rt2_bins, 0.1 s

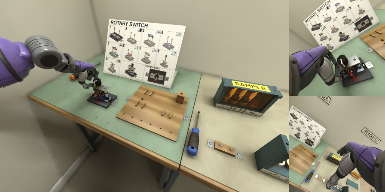R 415 -64 425, 0 0 -100, 100 0 0, 96, tips 15 -12 123, 21 106 124, 4 106 125, -13 107 122. L 480 428 66, 5 0 -100, -99 -13 -5, 7, tips 18 -31 106, 18 -63 108, 7 -44 74, -10 -41 66. Base. Head 25 42. Camera 181 35 394, 67 31 -67, 42 -91 0

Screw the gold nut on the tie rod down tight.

0 128 128 128 128 128 128 0 128 128 128 128 128 128 128 128 128 128 128 128 128 128 128 128 127 151 236 128 128 128 128 128 128 128 128 128 128 128 128 128 128 128 128 128
